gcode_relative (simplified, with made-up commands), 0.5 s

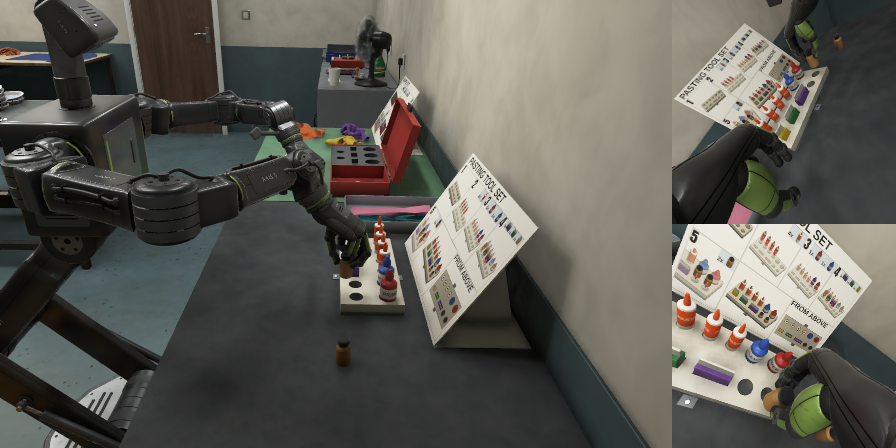R 591 -151 113, -1 1 -100, 98 -21 -1, 21, tips 14 30 124, 23 65 125, 6 66 125, -10 43 56, -22 41 51. L 496 160 132, 2 -2 -100, -77 64 -3, 33, tips 15 -23 125, 24 -71 125, 6 -72 125, -10 -40 66, -21 -39 59. Base. Camera 542 -1013 620, 3 90 -44, 100 -2 2

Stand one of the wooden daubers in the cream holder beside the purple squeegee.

T1 G91 G1 X12.2 Y21.7 Z-6.3 A0.0 B0.2 C-14.9 S6.3
T2 G91 G1 X0.1 Y-0.1 Z0.0 A0.0 B0.0 C0.0 S32.9
